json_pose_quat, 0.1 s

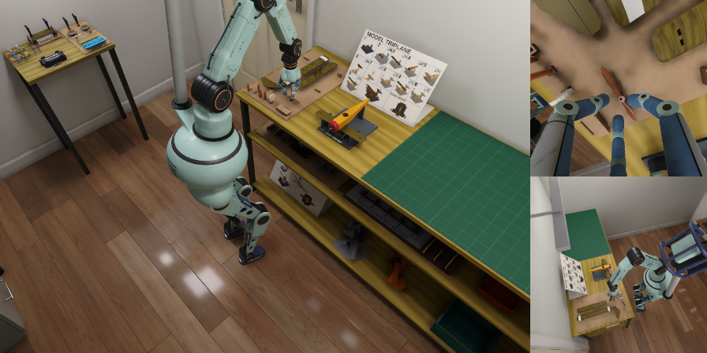R 399 127 854, 0 0 -100, 68 -74 0, 31, tips 0 -24 147, 20 11 146, -20 11 146. Base. Camera -402 -1114 2016, 29 57 -77, 86 -50 -4
{"arm": {"position": [0.399, 0.127, 0.854], "rotation": [0.002, 0.932, 0.362, -0.001], "gripper": 0.031, "thumb": [0.000, -0.024, 0.147], "index": [0.020, 0.011, 0.146], "middle": [-0.020, 0.011, 0.146]}, "base": [0.000, 0.000, 0.000]}

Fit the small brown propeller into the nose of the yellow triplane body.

{"arm": {"position": [0.399, 0.127, 0.842], "gripper": 0.030, "thumb": [0.000, -0.024, 0.146], "index": [0.020, 0.012, 0.146], "middle": [-0.021, 0.011, 0.146]}}
